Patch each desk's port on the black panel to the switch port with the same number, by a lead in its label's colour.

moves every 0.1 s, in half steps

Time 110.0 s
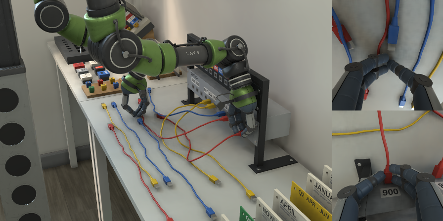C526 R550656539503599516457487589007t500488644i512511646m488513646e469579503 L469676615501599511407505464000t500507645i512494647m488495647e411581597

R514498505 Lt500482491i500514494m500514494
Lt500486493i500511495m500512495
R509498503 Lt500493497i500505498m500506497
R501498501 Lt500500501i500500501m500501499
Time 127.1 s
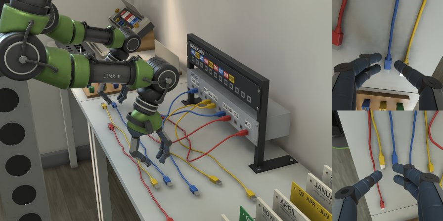C526 R488659510518598504592482535018t500482645i512517647m488517647e421572478 L449672635501599511407505464022t500520645i512481646m488481646e403579588

L500526497499500501500
L499516499
L499506501
L495502509
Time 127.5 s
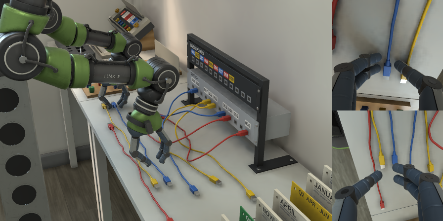C526 R488659510518598504592482535018t500482645i512517647m488517647e421572478 L449676635500599510407504464022t500520645i512481646m488481646e405580589

L490502519
L492502517
hold
hold
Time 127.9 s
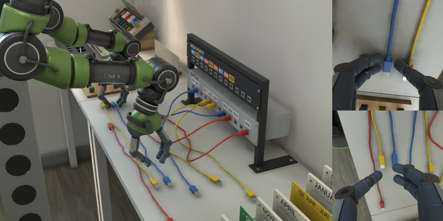C526 R488659510518598504592482535018t500482645i512517647m488517647e421572478 L447676638500599510407504464022t500520645i512481646m488481646e406580589

hold
L500502500t500497500i500503500m500504500
L501502499t500496500i500504500
Li500504500m500504500
L500502500t500496500i500504500m500504500
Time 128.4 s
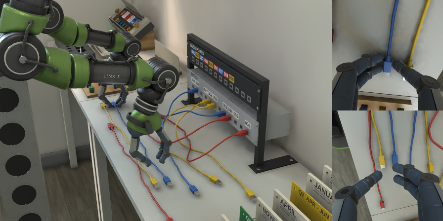C526 R488659510518598504592482535018t500482645i512517647m488517647e421572478 L448676637500599510407504464016t500517645i512484646m488484646e406580589

Lt500496500i500504500m500504500
Li500504500m500504500
Lt500501500i500504500m500499500
Li500505500m500499500
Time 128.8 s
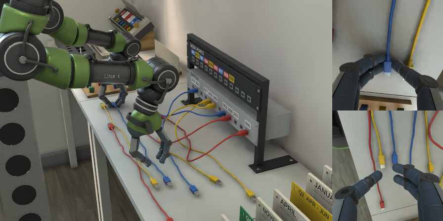C526 R488659510518598504592482535018t500482645i512517647m488517647e421572478 L448676638500599510407504464012t500515645i512488647m488486647e406580589

Lt500497499i500502499m500504499
L499498499t500488496i500506497m500510497
L500478497500502500500t500481492i500511495m500515494
L506454494501508499500t500482491i500513494m500514494
